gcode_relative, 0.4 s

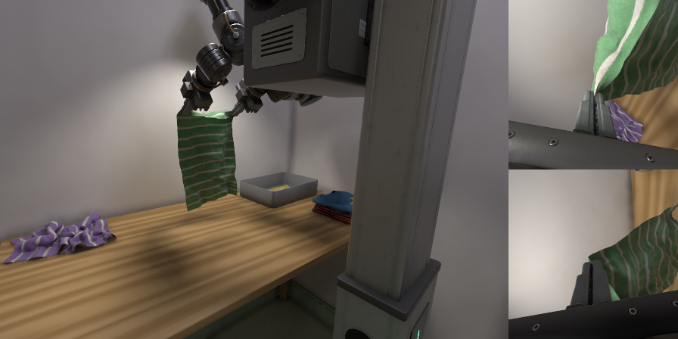R 510 -102 406, 82 -1 -57, -57 0 -82, 2. L 510 102 407, 82 -1 -58, -58 0 -82, 2. Base. Camera -257 497 391, 72 -66 -21, -67 -74 2

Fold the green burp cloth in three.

T1 G91 G1 X0.0 Y0.0 Z0.0 A0.0 B0.0 C0.0 S0.0
T2 G91 G1 X0.0 Y0.0 Z0.0 A0.0 B0.0 C0.0 S0.0
